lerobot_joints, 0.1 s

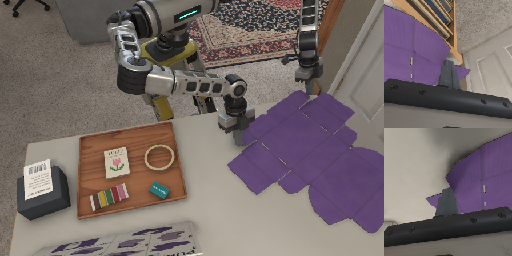R joints 102 24 -113 95 -101 69 -98, 521 -94 35, 34 -7 -94, 13 99 -3, 0. L joints 108 52 -121 104 -103 63 -115, 510 281 35, 34 9 -94, -18 98 3, 0. Torso joints 335. Base. Camera 858 -523 822, -49 35 -80, 59 80 -2
{"right_j1.pos": 102.1, "right_j2.pos": 23.5, "right_j3.pos": -113.1, "right_j4.pos": 94.7, "right_j5.pos": -101.4, "right_j6.pos": 68.7, "right_j7.pos": -98.0, "right_grip.pos": 0, "left_j1.pos": 108.1, "left_j2.pos": 52.5, "left_j3.pos": -121.3, "left_j4.pos": 103.6, "left_j5.pos": -103.3, "left_j6.pos": 62.9, "left_j7.pos": -114.8, "left_grip.pos": 0, "t1.pos": 335.1, "forward.pos": 0.0, "left.pos": 0.0, "turn_left.pos": 0.0}

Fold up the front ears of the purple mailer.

{"right_j1.pos": 103.5, "right_j2.pos": 22.4, "right_j3.pos": -111.5, "right_j4.pos": 94.1, "right_j5.pos": -99.3, "right_j6.pos": 70.0, "right_j7.pos": -98.5, "right_grip.pos": 0, "left_j1.pos": 109.6, "left_j2.pos": 51.5, "left_j3.pos": -119.8, "left_j4.pos": 104.1, "left_j5.pos": -101.2, "left_j6.pos": 64.7, "left_j7.pos": -114.7, "left_grip.pos": 0, "t1.pos": 335.0, "forward.pos": -0.1, "left.pos": 0.0, "turn_left.pos": 0.0}
